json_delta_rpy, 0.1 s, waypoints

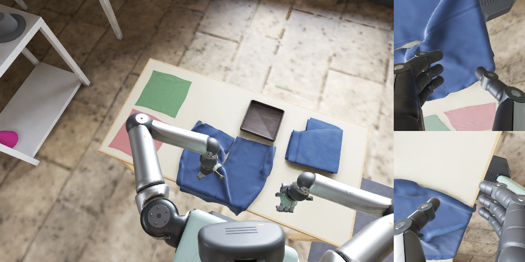R 365 -186 176, 0 0 -100, -95 -30 0, 59, tips 0 -39 145, 23 37 147, 0 37 147, -23 37 146. L 362 189 176, 0 0 -100, -89 45 0, 49, tips 0 34 145, 23 -32 147, 0 -32 147, -23 -32 147. Base. Camera 82 90 1443, 34 17 -93, 37 -93 -3

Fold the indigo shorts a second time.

{"right": {"position": {"x": 12.9, "y": 4.1, "z": 3.8}, "rotation": {"roll": 0.0, "pitch": 0.1, "yaw": 3.3}, "grip": 0.42, "thumb": {"thumb_x": 0.0, "thumb_y": 2.9, "thumb_z": 0.0}, "index": {"index_x": 0.0, "index_y": -2.8, "index_z": 0.0}, "middle": {"middle_x": 0.0, "middle_y": -2.8, "middle_z": 0.0}, "ring": {"ring_x": 0.0, "ring_y": -2.7, "ring_z": 0.0}}, "left": {"position": {"x": 12.4, "y": 8.6, "z": 3.6}, "rotation": {"roll": 0.0, "pitch": 0.0, "yaw": 1.2}, "grip": 0.36, "thumb": {"thumb_x": 0.0, "thumb_y": -2.0, "thumb_z": 0.0}, "index": {"index_x": 0.0, "index_y": 1.3, "index_z": 0.0}, "middle": {"middle_x": 0.0, "middle_y": 1.3, "middle_z": 0.0}, "ring": {"ring_x": 0.0, "ring_y": 1.3, "ring_z": 0.0}}, "base": {"forward": 0.1, "left": -0.2, "turn_left": 0.0}}
